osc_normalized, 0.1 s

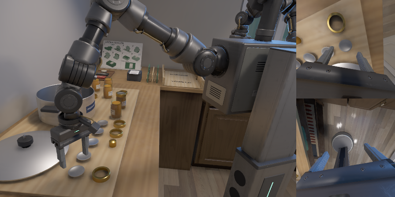R 353 -160 336, 0 0 -100, 0 -100 0, 110. L -24 723 82, 0 -1 -100, -59 81 0, 72. Base. Camera -580 683 508, 87 -31 -37, -31 -95 7

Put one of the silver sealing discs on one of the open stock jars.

[0.000, 0.000, 0.000, 0.000, 0.000, 0.000, -1.00, 0.000, -0.001, -0.025, 0.000, 0.000, 0.000, -0.31, 0.000, 0.000, 0.000]
